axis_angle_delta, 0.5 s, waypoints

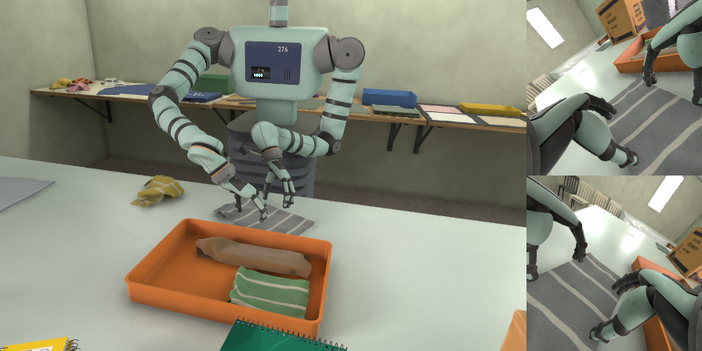R 472 44 43, -23 12 -96, 35 94 4, 66, tips 12 0 105, 18 79 106, 3 78 105. L 376 90 42, 24 -9 -97, -48 -88 -4, 66, tips 12 0 105, 18 -78 105, 3 -79 105. Base. Camera 1253 263 470, -90 -22 -37, -25 97 3

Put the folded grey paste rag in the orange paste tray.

right position: -0.2 0.1 -2.7; rotation: -0.57 -0.66 0.49 0.3; gripper: 6.6; thumb: 0.0 -0.1 0.0; index: 0.0 0.0 0.0; middle: 0.0 0.1 0.0
left position: 0.1 0.0 -2.7; rotation: -0.81 0.44 0.39 0.3; gripper: 6.6; thumb: 0.0 0.0 0.0; index: 0.0 0.0 0.0; middle: 0.0 0.0 0.0
base: 0.0 0.0 0.0
